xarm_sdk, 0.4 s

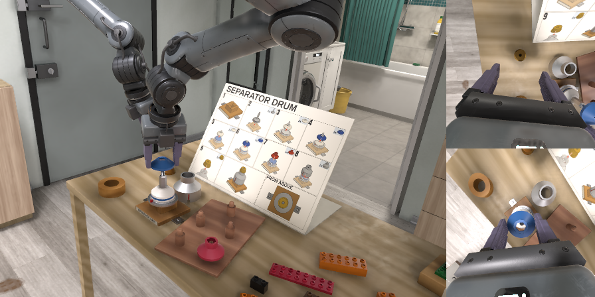R 330 5 142, 14 26 -96, 89 -46 0, 57. L 426 168 132, 32 -7 -94, -20 -98 0, 84. Base. Camera -156 -654 537, 67 63 -40, 70 -71 6
right.set_servo_cartesian([330.1, 4.5, 142.5, 179.7, -16.9, 62.6])
right.set_gripper_position(513)
left.set_servo_cartesian([426.1, 168.0, 131.9, -180.0, -19.2, -11.8])
left.set_gripper_position(757)
base.move(0.0, 0.0, 0.0)

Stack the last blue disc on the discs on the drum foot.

right.set_servo_cartesian([330.0, 3.2, 113.0, 179.7, -16.9, 62.6])
right.set_gripper_position(451)
left.set_servo_cartesian([426.1, 168.1, 131.7, -180.0, -19.2, -11.8])
base.move(0.1, -0.1, 0.0)
